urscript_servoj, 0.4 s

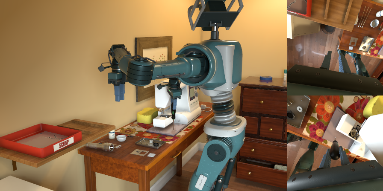R joints 96 38 -119 134 -110 83 -124, 315 -179 947, 12 -24 -96, 66 -71 26, 25. L joints 91 77 -79 123 97 -99 46, 358 328 1095, 1 0 -100, 1 -100 0, 24. Torso joints 469. Base. Camera -365 1397 1382, 48 -85 -21, -87 -49 -2
servoj([1.6721, 0.6660, -2.0737, 2.3319, -1.9189, 1.4571, -2.1668]) # right
rq_move(196) # right
servoj([1.5861, 1.3474, -1.3780, 2.1388, 1.6858, -1.7362, 0.8079]) # left
rq_move(199) # left
set_torso([0.469])
set_base([0.000, 0.000, 0.0000])

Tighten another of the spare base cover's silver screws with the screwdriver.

servoj([1.5782, 0.7161, -1.9830, 2.3309, -1.9535, 1.5242, -1.3027]) # right
rq_move(254) # right
servoj([1.5862, 1.3459, -1.3781, 2.1379, 1.6855, -1.7367, 0.8086]) # left
rq_move(198) # left
